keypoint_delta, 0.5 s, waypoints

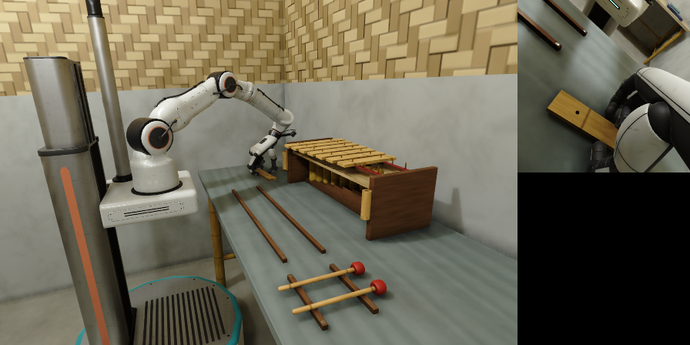R 4 432 1390, 0 100 0, -90 0 -44, 29, tips 23 31 155, 24 101 157, 9 62 105, -14 57 94, -30 55 85. Base. Camera 434, -1 29 96, 100 4 0

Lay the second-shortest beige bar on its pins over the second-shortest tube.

R499504500490500493514500505t501511499i501489500m500500500r500499499l501500500 B500501500
